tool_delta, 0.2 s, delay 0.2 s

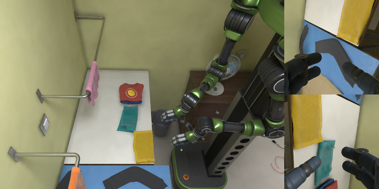R 200 1057 758, -77 64 -7, -62 -77 -17, 30, tips 0 -24 145, 12 23 147, -12 23 146. L 246 1057 586, -77 64 -7, 62 77 17, 31, tips 0 25 146, 12 -23 147, -12 -23 147. Base. Camera 2075, 3 73 68, 100 -5 0

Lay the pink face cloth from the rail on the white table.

R466552495494498503501t500499500i500500500m500501500 L532439504506502503501t500500500i500499500m500500500
